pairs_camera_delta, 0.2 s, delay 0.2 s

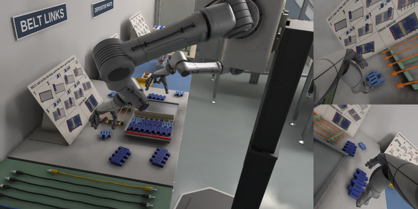R 1 -85 1544, -8 87 49, -94 -23 26, 104, tips 9 -10 133, 26 112 135, 7 113 135, -11 43 71. L -237 96 1187, -11 87 48, 99 7 10, 60, tips 12 -12 134, 25 -89 135, 7 -90 136, -11 -44 71. Base. Camera 729, 6 -87 -48

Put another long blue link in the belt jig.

R: position x=+0 y=+0 z=+2 thumb thumb_x=+0 thumb_y=+0 thumb_z=+0 index index_x=+0 index_y=+0 index_z=-1 middle middle_x=+0 middle_y=+0 middle_z=+0 ring ring_x=+0 ring_y=+0 ring_z=+0 | L: position x=+1 y=+0 z=+1 rotation rx=+0.0 ry=+0.0 rz=+0.0 grip=+1 thumb thumb_x=+0 thumb_y=+0 thumb_z=+0 index index_x=+0 index_y=+0 index_z=+0 middle middle_x=+0 middle_y=+0 middle_z=+0 ring ring_x=+0 ring_y=+0 ring_z=-1 | base forward=+0 left=+0 turn_left=+0.0
